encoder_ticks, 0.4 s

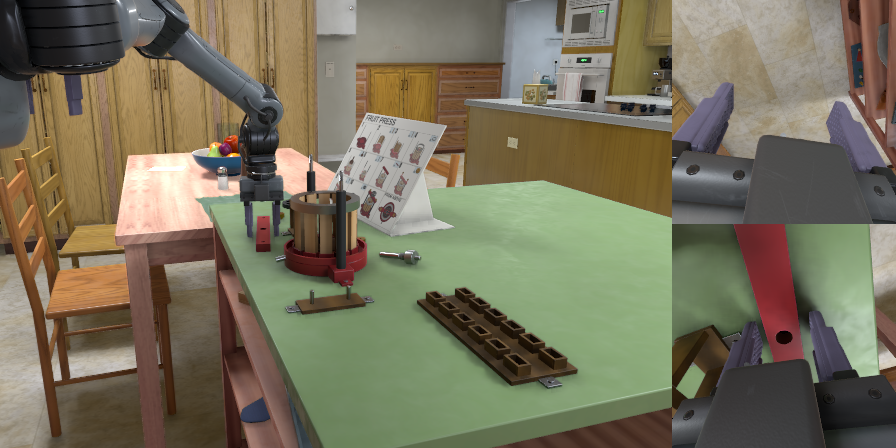R joints 98 -16 138 67 50 24 15, 598 -281 14, -1 0 -100, -32 95 0, 49. L joints 156 7 -138 120 -29 42 -162, 387 63 298, 0 0 -100, 0 -100 0, 94. Torso joints 564. Base. Camera -613 -698 380, 94 19 -27, 20 -98 0
3166,1869,3615,2814,2612,2322,2214,49,3825,2129,481,3415,1721,2530,204,94,564,0,0,2048

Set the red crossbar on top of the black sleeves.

3166,1868,3615,2818,2610,2317,2214,11,3825,2129,482,3415,1721,2530,205,94,564,0,0,2048
